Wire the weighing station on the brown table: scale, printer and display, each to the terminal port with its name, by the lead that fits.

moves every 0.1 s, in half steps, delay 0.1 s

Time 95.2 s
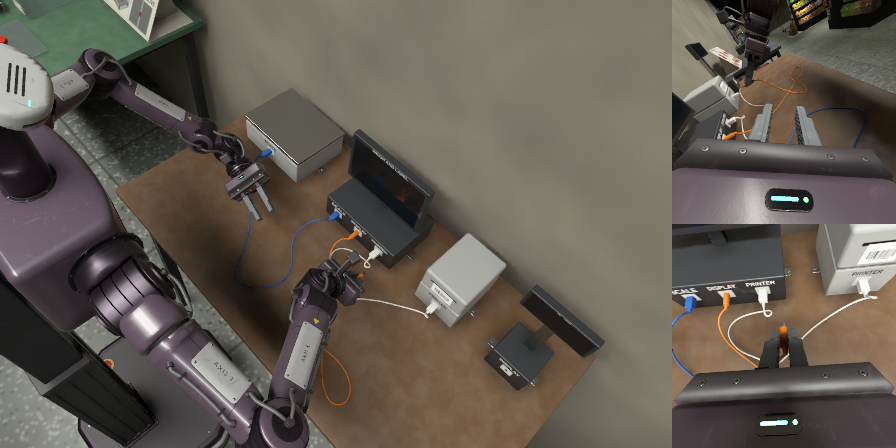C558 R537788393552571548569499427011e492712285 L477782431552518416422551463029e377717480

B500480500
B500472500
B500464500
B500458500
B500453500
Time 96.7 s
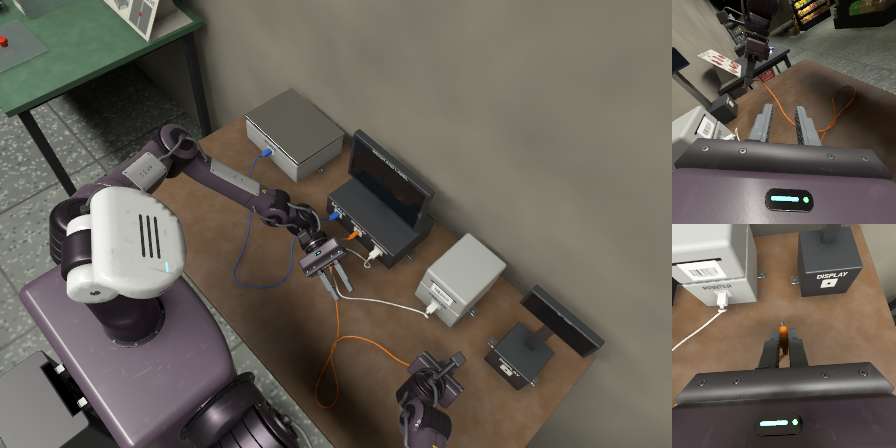C558 R592789335551571548569500427011e547712228 L532782373552518416422551463029e431717423

B500458500
B500464500
B500471500
B500479500
B500487500
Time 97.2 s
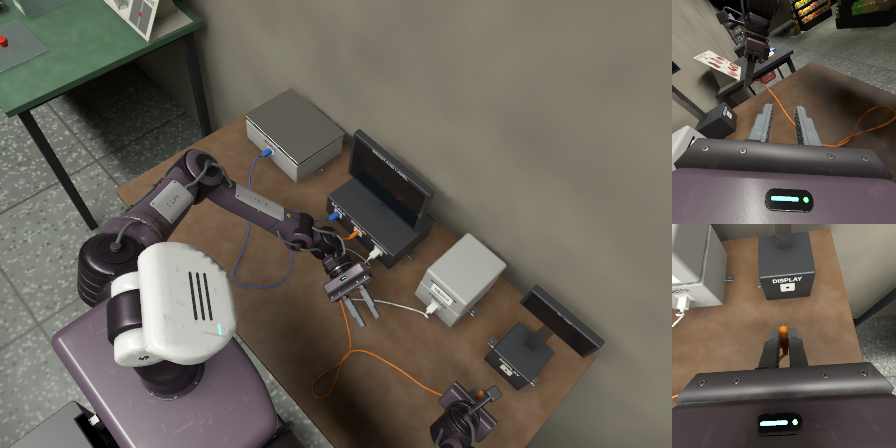C558 R604789321551571548569500427011e559712215 L544782360552518416422551463029e444717409

B500495500
hold
hold
hold
hold
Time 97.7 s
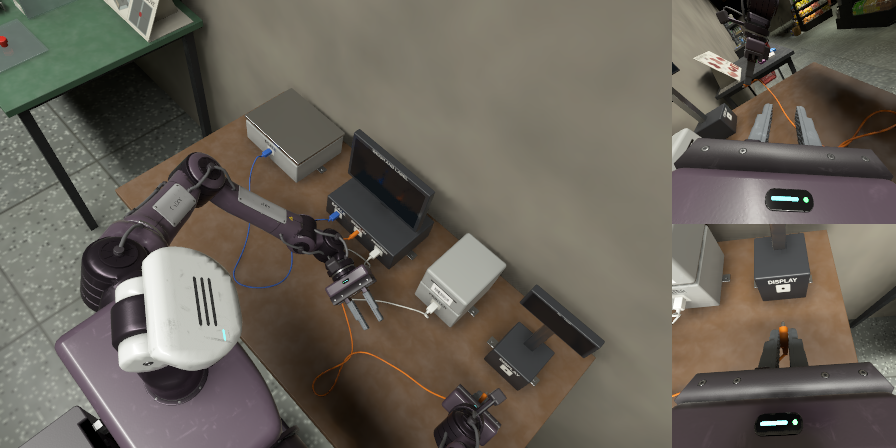C558 R605788321552571548569499427011e560712214 L545783360552518416422551463029e445717409

R512514508 L499498498
R522528521
R534540534
R544548542
R546548544
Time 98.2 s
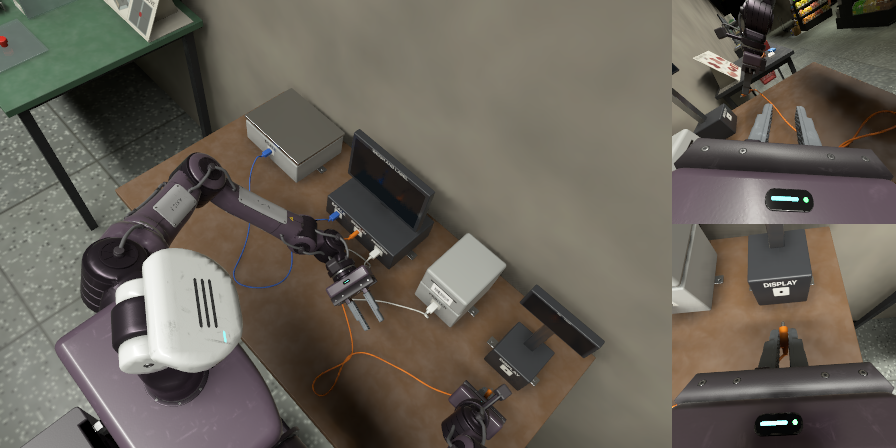C558 R611796326551571548569500427011e560720218 L545782359552518416422551463029e445717409

R544540542502498499500
R536528535
R526516526500500500500
R512506512
hold
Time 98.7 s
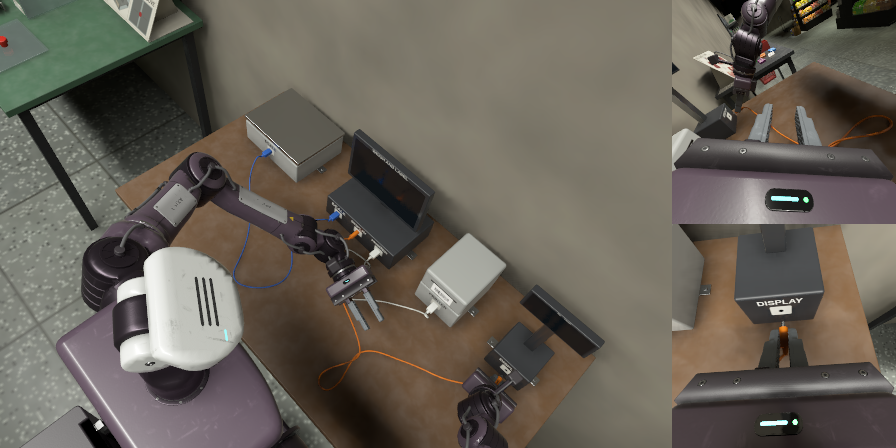C558 R622805336551571549569500428011e561731232 L545783360552518416422551463029e445717409

hold
hold
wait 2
R498496501
hold
hold
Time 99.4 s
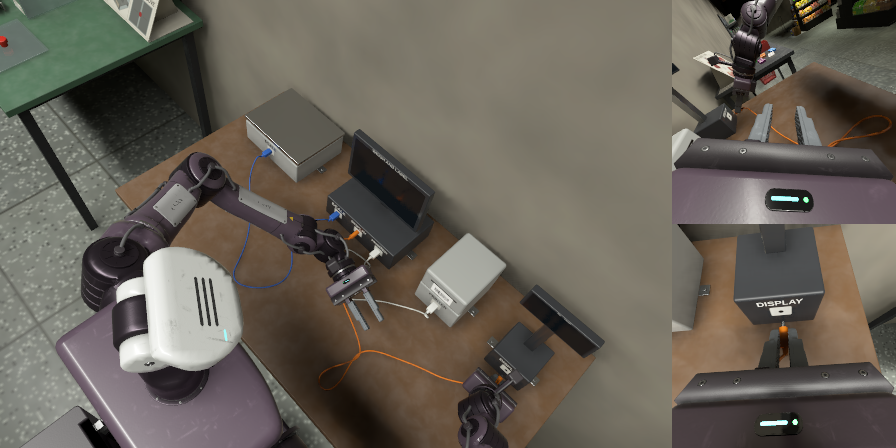C558 R622805336551571549569500428011e561732232 L545782360552518416422551463029e445717409

hold
R504496509
R511496517
R511498517
R509498511
R508494508501500497500
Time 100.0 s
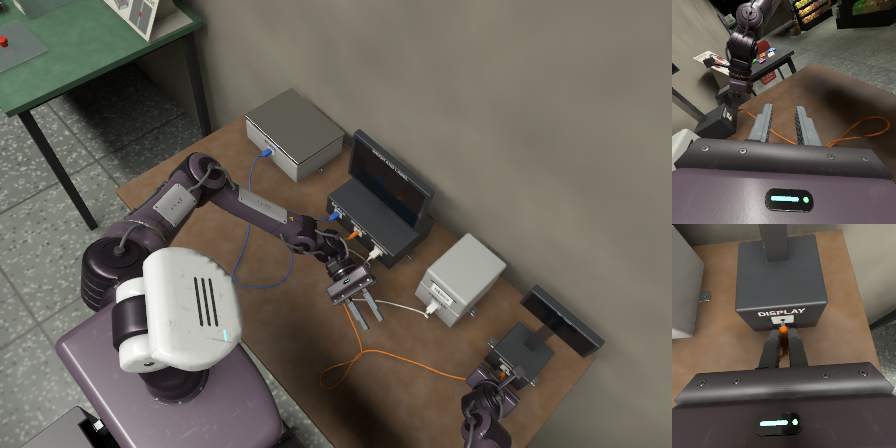C558 R624805339551571549569500428011e562733235 L545783360552518416422551463029e445717409

R508492510
R511490511
R514488512504502498500
R517486515
R518484516505502496500
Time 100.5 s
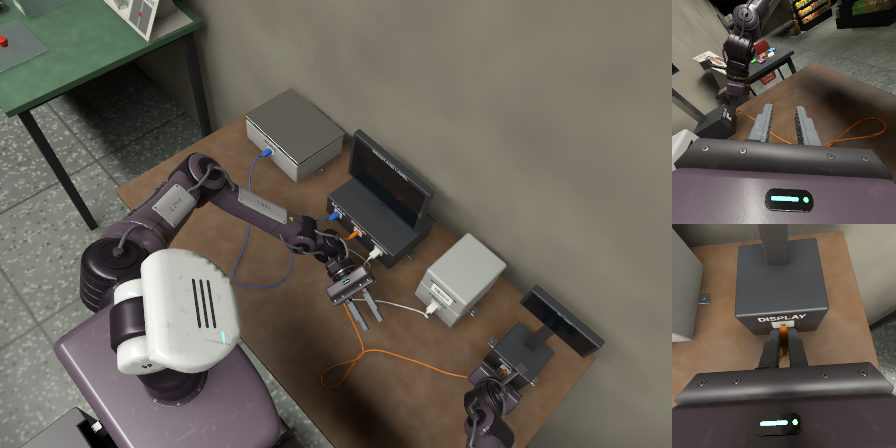C558 R625805340550572548569500428011e562733238 L545782359552518416422551463029e445717408

R517484515
R511486511
R503492503505500496500
R494500496503500497500
hold
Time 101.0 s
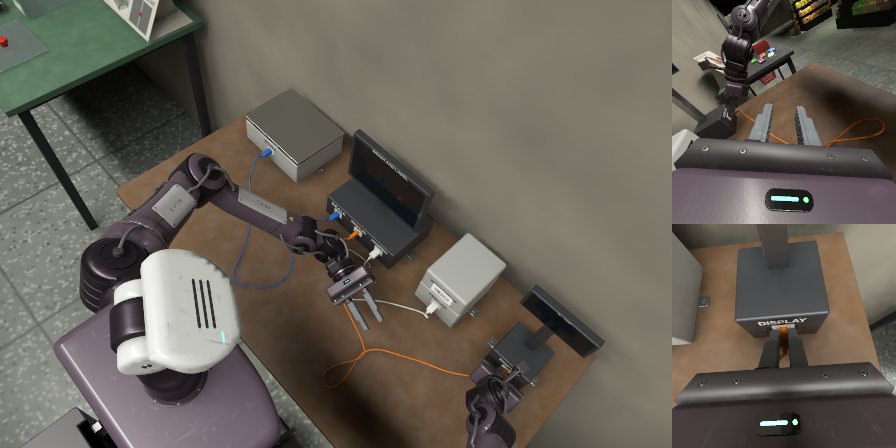C558 R626805340551572548569500428011e562734238 L545782359552518416422551463029e445717408

R492500497
hold
hold
R493500499498498501519
hold
hold
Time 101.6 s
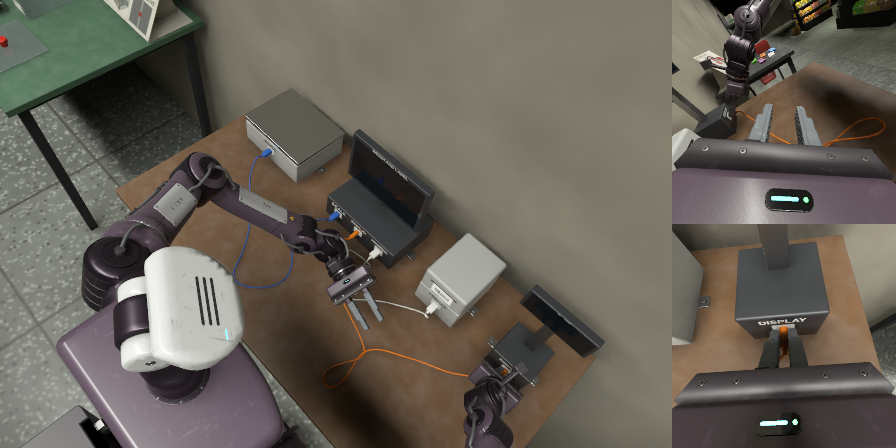C558 R626805340552570549569500428011e562733237 L545783360552518416422551463029e445716409

R494500496
hold
hold
R494488496
R487470490
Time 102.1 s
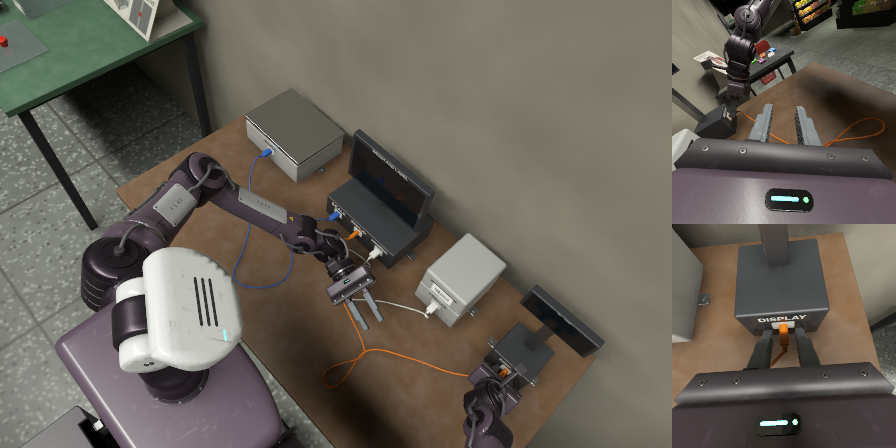C558 R625805340551571549569500428030e562733237 L545782360552518416422551463029e445716409

R479450481
R469436472
R460434462
R450444454
R444458448
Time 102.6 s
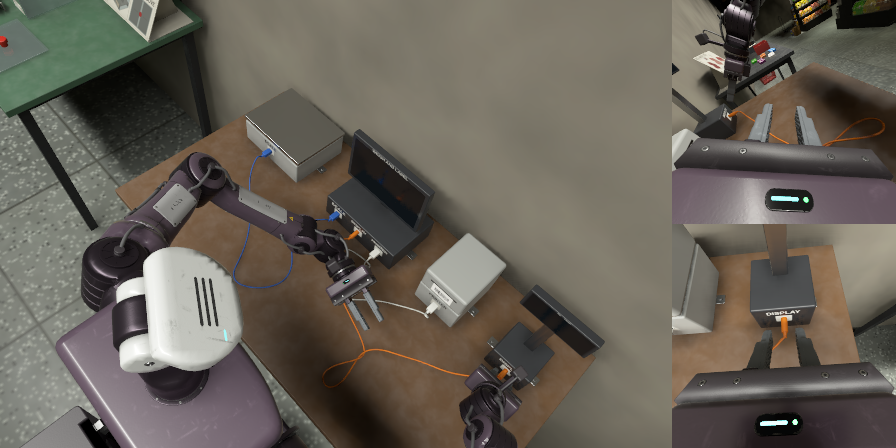C558 R618791332551571549569500428030e562725226 L545782359552518416422551463029e445717409

R444464448
R451470455
R463478468
R476486480
hold
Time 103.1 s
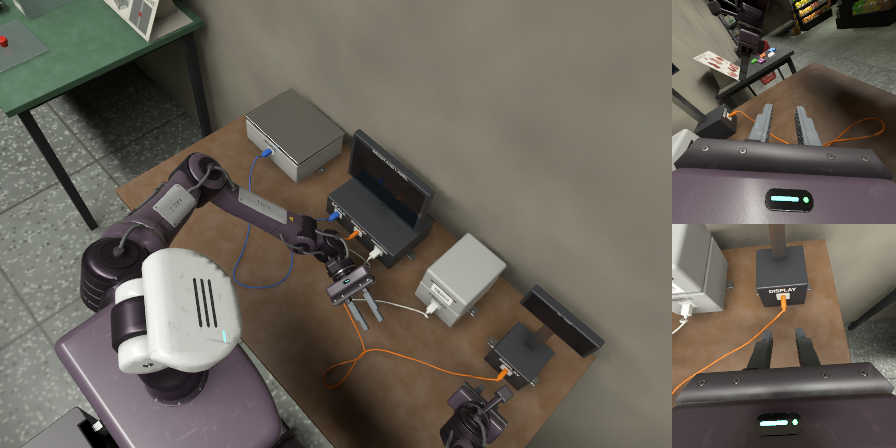C558 R605783321551571549569500428030e561710213 L545782359552518416422551463029e445717409

hold
hold
hold
hold
hold
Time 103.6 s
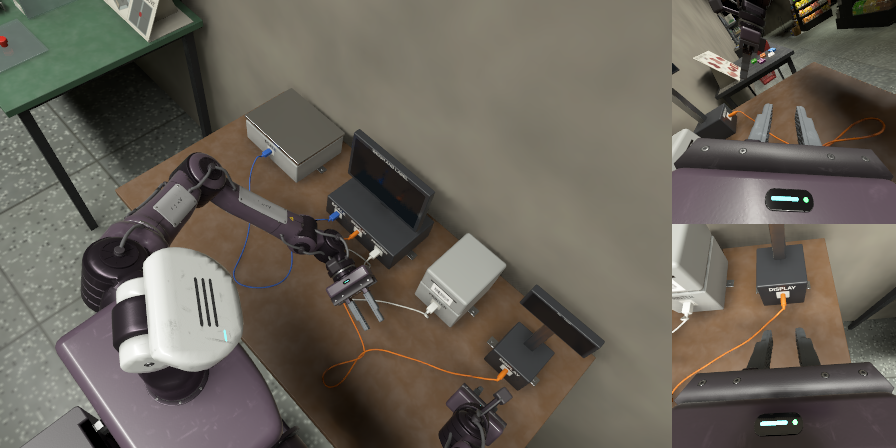C558 R605782320551571549569500428030e560708212 L545782359552518416422551463029e445717409

hold
hold
hold
hold
hold
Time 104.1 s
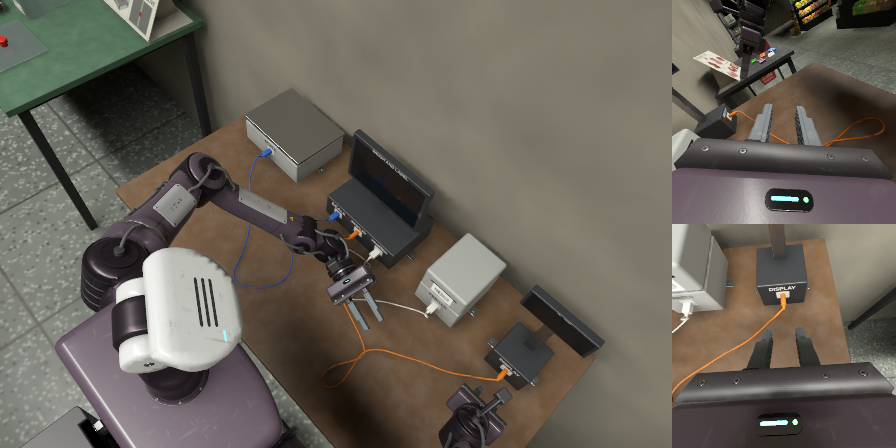C558 R605782320551571549569500428030e560708212 L545782360552518416422551463029e445717409

done
